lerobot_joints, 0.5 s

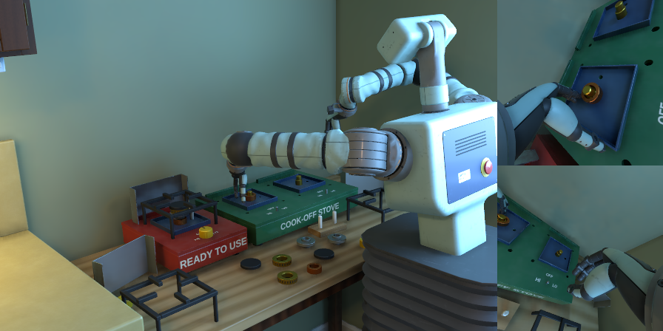R joints 108 55 -79 121 110 -117 147, 471 -101 270, 0 0 -100, 94 -34 0, 16, tips 12 25 104, 20 54 105, 5 53 105. L joints 86 48 -83 71 100 -57 30, 639 154 105, -12 7 -99, -86 49 14, 81, tips 13 8 104, 20 -86 105, 5 -88 106. Torso joints 227. Base. Camera -733 1233 724, 74 -61 -28, -64 -77 -4
{"right_j1.pos": 108.3, "right_j2.pos": 55.1, "right_j3.pos": -79.5, "right_j4.pos": 121.1, "right_j5.pos": 110.2, "right_j6.pos": -116.8, "right_j7.pos": 147.5, "right_grip.pos": 20, "right_thumb_x.pos": 12.4, "right_thumb_y.pos": 24.7, "right_thumb_z.pos": 104.5, "right_index_x.pos": 20.2, "right_index_y.pos": 53.8, "right_index_z.pos": 105.3, "right_middle_x.pos": 5.3, "right_middle_y.pos": 53.4, "right_middle_z.pos": 105.2, "left_j1.pos": 86.4, "left_j2.pos": 47.7, "left_j3.pos": -82.6, "left_j4.pos": 71.4, "left_j5.pos": 100.3, "left_j6.pos": -56.8, "left_j7.pos": 30.3, "left_grip.pos": 100, "left_thumb_x.pos": 13.2, "left_thumb_y.pos": 8.4, "left_thumb_z.pos": 103.6, "left_index_x.pos": 20.3, "left_index_y.pos": -86.4, "left_index_z.pos": 105.2, "left_middle_x.pos": 5.4, "left_middle_y.pos": -87.5, "left_middle_z.pos": 105.8, "t1.pos": 226.6, "forward.pos": 0.0, "left.pos": 0.0, "turn_left.pos": 0.0}

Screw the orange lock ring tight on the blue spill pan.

{"right_j1.pos": 108.4, "right_j2.pos": 55.1, "right_j3.pos": -79.5, "right_j4.pos": 121.1, "right_j5.pos": 110.3, "right_j6.pos": -116.8, "right_j7.pos": 147.5, "right_grip.pos": 20, "right_thumb_x.pos": 12.5, "right_thumb_y.pos": 24.2, "right_thumb_z.pos": 104.7, "right_index_x.pos": 20.2, "right_index_y.pos": 54.1, "right_index_z.pos": 105.5, "right_middle_x.pos": 5.2, "right_middle_y.pos": 53.0, "right_middle_z.pos": 105.4, "left_j1.pos": 92.2, "left_j2.pos": 44.0, "left_j3.pos": -89.8, "left_j4.pos": 77.6, "left_j5.pos": 88.6, "left_j6.pos": -62.2, "left_j7.pos": 70.2, "left_grip.pos": 100, "left_thumb_x.pos": 13.2, "left_thumb_y.pos": 11.1, "left_thumb_z.pos": 103.8, "left_index_x.pos": 20.3, "left_index_y.pos": -88.9, "left_index_z.pos": 104.5, "left_middle_x.pos": 5.3, "left_middle_y.pos": -89.6, "left_middle_z.pos": 105.8, "t1.pos": 226.6, "forward.pos": 0.0, "left.pos": 0.0, "turn_left.pos": 0.0}
